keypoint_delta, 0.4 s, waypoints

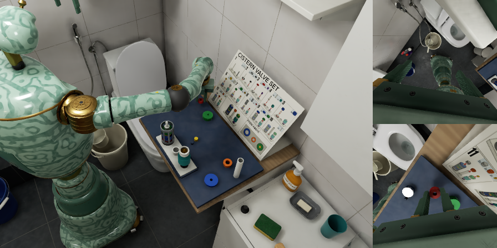R 79 1047 966, 1 100 1, 99 -1 -10, 26. L -528 724 1228, 0 100 0, 87 0 -50, 110. Base. Camera 1115, 1 79 61, 100 -1 0

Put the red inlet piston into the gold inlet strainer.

R467438352508500483490501518 L500500499500499500500499500 B500500500
